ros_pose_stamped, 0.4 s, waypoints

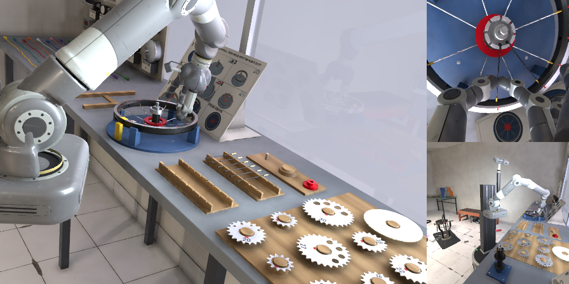R 420 495 81, -20 16 -97, -4 99 17, 0, tips 0 -12 176, 30 105 171, 0 9 178, -30 111 168. Base. Camera 232 -864 552, 21 90 -38, 98 -16 15
pose: {position: {x: 0.4200, y: 0.4954, z: 0.0810}, orientation: {x: 0.027, y: -0.991, z: -0.082, w: 0.098}}
gripper: {position: 0.0000}
thumb: {thumb_x: 0.0000, thumb_y: -0.0120, thumb_z: 0.1759}
index: {index_x: 0.0303, index_y: 0.1050, index_z: 0.1708}
middle: {middle_x: 0.0000, middle_y: 0.0094, middle_z: 0.1781}
ring: {ring_x: -0.0303, ring_y: 0.1108, ring_z: 0.1684}
base: {forward: 0.0000, left: 0.0000, turn_left: 0.000}

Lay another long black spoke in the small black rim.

pose: {position: {x: 0.4200, y: 0.4954, z: 0.0809}, orientation: {x: 0.027, y: -0.991, z: -0.082, w: 0.099}}
gripper: {position: 0.0060}
thumb: {thumb_x: 0.0000, thumb_y: -0.0165, thumb_z: 0.1762}
index: {index_x: 0.0303, index_y: 0.1050, index_z: 0.1707}
middle: {middle_x: 0.0000, middle_y: 0.0124, middle_z: 0.1785}
ring: {ring_x: -0.0303, ring_y: 0.1101, ring_z: 0.1692}
base: {forward: -0.0001, left: 0.0000, turn_left: 0.000}
